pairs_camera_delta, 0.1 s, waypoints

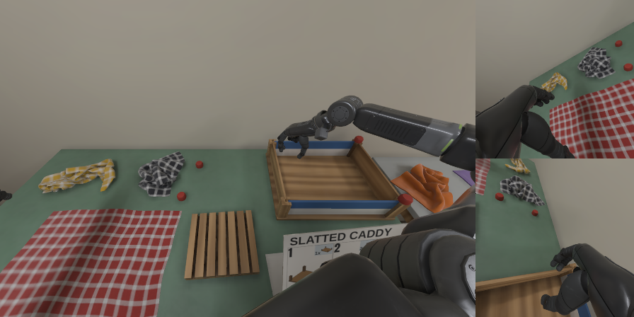R 195 -26 639, 0 71 70, -78 -43 44, 52, tips 15 13 125, 24 81 126, 6 80 125, -10 40 66, -22 39 59. L -480 118 325, 0 71 71, 26 69 -68, 96, tips 15 12 123, 21 -106 124, 4 -106 125, -13 -107 122, -28 -104 102. Base. Head -25 45. Camera 627, 0 -71 -71

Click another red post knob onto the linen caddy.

R: position x=-72 y=-10 z=+17 rotation rx=+0.0 ry=-1.2 rz=-0.8 grip=-1 thumb thumb_x=+0 thumb_y=+0 thumb_z=+0 index index_x=+0 index_y=+0 index_z=+0 middle middle_x=+0 middle_y=+0 middle_z=+0 ring ring_x=+0 ring_y=+0 ring_z=-1 little little_x=+0 little_y=+0 little_z=-1 | L: position x=+1 y=+0 z=-1 rotation rx=+0.2 ry=-0.1 rz=-0.2 | base forward=+0 left=+0 turn_left=+0.0 | head pan=-0.1 tilt=+0.6
